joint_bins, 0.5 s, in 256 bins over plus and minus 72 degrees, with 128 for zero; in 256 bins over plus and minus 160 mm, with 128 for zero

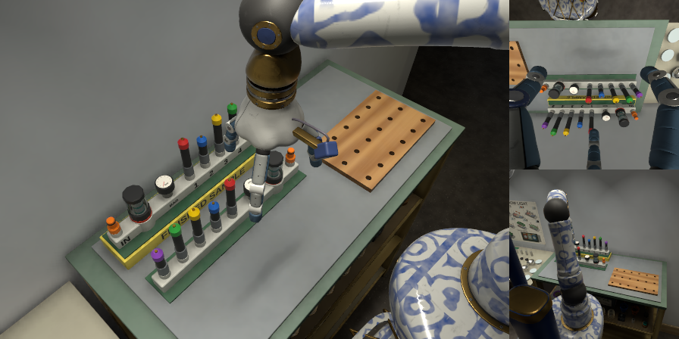R joints -51 12 -18 91 3 77 -33, 409 249 287, 2 1 -100, 42 91 1, 138, tips 0 -78 147, 66 38 147, -67 38 147. Torso joints 526. Base. Camera 123 523 770, 48 -42 -77, -66 -75 -1

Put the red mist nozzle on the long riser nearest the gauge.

126 124 130 133 127 127 132 255 128 127 128 128 128 128 128 128 128 128 128 128 128
